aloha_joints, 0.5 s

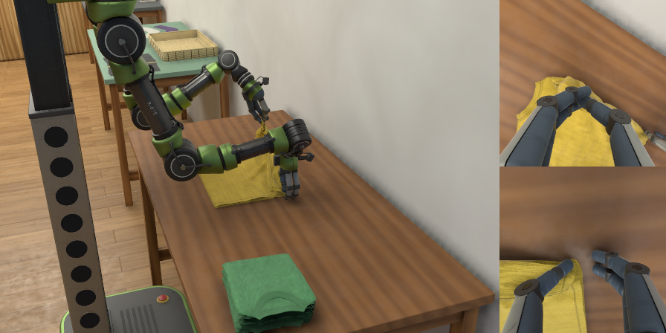R joints 5 13 88 41 -101 95, 548 -187 19, 0 0 -100, -1 -100 0, 27, tips 0 -23 146, 12 21 147, -12 21 146. L joints -2 8 114 36 -85 116, 584 138 149, 34 0 -94, 35 -93 13, 0, tips 0 -2 143, 12 3 143, -12 -5 147. Torso joints 625. Base. Camera -49 -1675 876, 27 86 -43, 95 -31 -3
[-0.040, 0.143, 1.990, 0.621, -1.475, 2.026, 0.00, 0.000, -0.002, 0.143, 0.012, 0.003, 0.143, -0.012, -0.005, 0.147, 0.080, 0.233, 1.544, 0.715, -1.771, 1.650, 0.21, 0.000, -0.023, 0.146, 0.012, 0.021, 0.147, -0.012, 0.021, 0.146, 0.625, 0.000, 0.000, 0.000]

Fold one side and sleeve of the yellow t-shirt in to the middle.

[-0.049, -0.158, 2.131, 0.675, -1.136, 1.765, 0.00, 0.000, -0.030, 0.123, 0.012, 0.021, 0.132, -0.012, 0.025, 0.129, 0.080, 0.234, 1.541, 0.713, -1.770, 1.649, 0.22, 0.000, -0.023, 0.146, 0.012, 0.022, 0.146, -0.012, 0.022, 0.146, 0.624, 0.000, 0.000, 0.000]
